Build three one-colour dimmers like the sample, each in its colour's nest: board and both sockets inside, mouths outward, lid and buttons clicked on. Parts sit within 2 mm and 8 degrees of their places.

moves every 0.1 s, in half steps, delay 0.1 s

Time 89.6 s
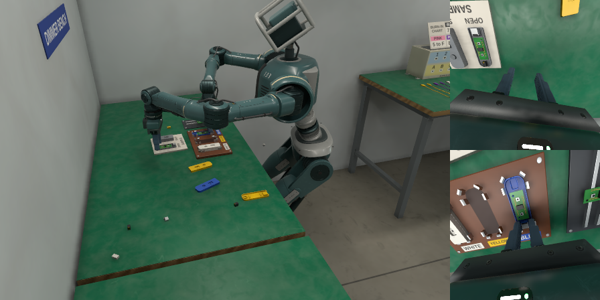C530 R479681615500600500474500597017e489611688 L429669552500600500506500400042e491615511

R463438568 L572500434500486500500
R449456595e538476570 L581500424500484500500
R441482608e541494573 L584500421500484500500
R437496613e541506566 L587500419501484498500
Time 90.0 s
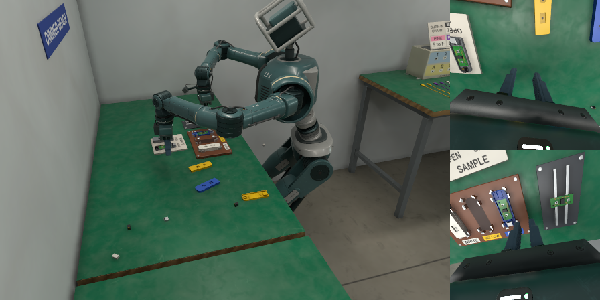C530 R471669628500600500474500597017e494606700 L443669539499600500515500401035e503615494

R435500614 L589500418501484498500
R436500615 L589500418501482498500
R439500613 L587500419501482498500
R438500609 L584500421500484500500
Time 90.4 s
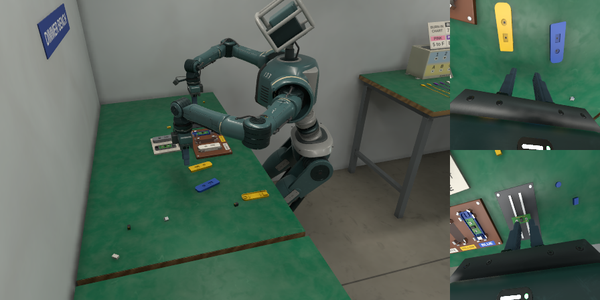C530 R457669653500600499474501597017e503608713 L462669521500600500528500404035e524616479

R442500604502500499500 L587500419500484500500
R458500579 L587502419501484498500
R473500548 L587502419499484498500
R485500523 L587504419499484498500
